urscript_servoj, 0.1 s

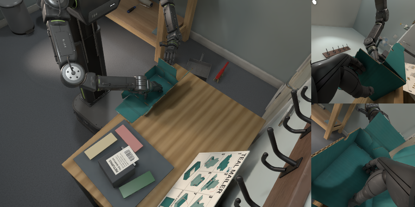R joints 53 32 -82 83 87 -45 -46, 477 -38 834, 0 2 -100, 10 100 2, 74, tips 13 -4 105, 18 83 105, 3 83 105, -10 83 102, -24 83 88. L joints 15 54 -54 95 -2 33 35, 440 131 892, 44 -64 -63, -18 62 -76, 41, tips 13 -13 105, 17 -66 105, 3 -66 105, -11 -66 103, -23 -69 92. Torso joints 799. Base. Camera 928 -659 1868, -31 47 -83, 77 64 7
servoj([0.9296, 0.5567, -1.4302, 1.4559, 1.5231, -0.7773, -0.7952]) # right
rq_move(20) # right
set_thumb([0.013, -0.004, 0.105]) # right
set_index([0.018, 0.083, 0.105]) # right
set_middle([0.003, 0.083, 0.105]) # right
set_ring([-0.010, 0.083, 0.102]) # right
set_little([-0.024, 0.083, 0.088]) # right
servoj([0.2677, 0.9469, -0.9460, 1.6660, -0.0427, 0.5774, 0.6148]) # left
rq_move(126) # left
set_thumb([0.013, -0.013, 0.105]) # left
set_index([0.017, -0.066, 0.105]) # left
set_middle([0.003, -0.066, 0.105]) # left
set_ring([-0.011, -0.066, 0.103]) # left
set_little([-0.023, -0.069, 0.092]) # left
set_torso([0.799])
set_base([0.000, 0.000, 0.0000])

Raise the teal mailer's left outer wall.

servoj([0.9258, 0.5442, -1.4408, 1.4318, 1.5168, -0.7837, -0.7956]) # right
rq_move(66) # right
set_thumb([0.014, 0.001, 0.105]) # right
set_middle([0.003, 0.075, 0.107]) # right
set_ring([-0.010, 0.084, 0.102]) # right
set_little([-0.023, 0.083, 0.088]) # right
servoj([0.3464, 0.8546, -0.9731, 1.5284, -0.0645, 0.7442, 0.6427]) # left
rq_move(98) # left
set_thumb([0.013, -0.009, 0.105]) # left
set_index([0.018, -0.075, 0.105]) # left
set_middle([0.003, -0.070, 0.105]) # left
set_ring([-0.011, -0.070, 0.103]) # left
set_little([-0.023, -0.072, 0.092]) # left
set_base([0.000, 0.000, 0.0001])
